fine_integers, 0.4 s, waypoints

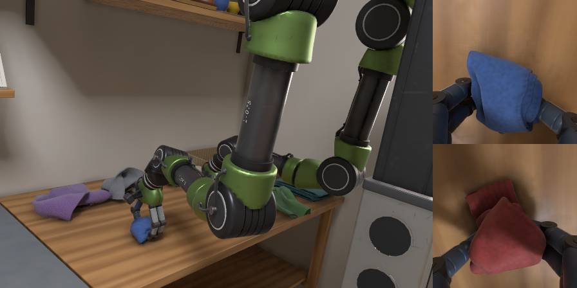R 524 -191 18, 0 0 -100, -100 9 0, 47, tips 0 -33 146, 12 32 147, -12 31 147. L 505 88 17, 0 0 -100, 100 0 0, 34, tips 0 25 143, 12 -27 145, -12 -26 145. Base. Camera -266 745 533, 63 -74 -23, -74 -66 13
52407,-19140,1778,21138,-23233,-36,4706,0,-3268,14579,1152,3151,14657,-1152,3145,14655,50531,8817,1732,-22248,-22171,-31,3430,0,2462,14304,1152,-2715,14484,-1151,-2641,14495,0,0,0

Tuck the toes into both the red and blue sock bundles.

52406,-19139,1765,21138,-23234,-33,3845,0,-2532,14354,1151,2573,14555,-1151,2666,14549,50531,8815,1735,-22249,-22171,-31,3725,0,2848,14535,1152,-2834,14667,-1151,-2803,14662,-3,0,-2
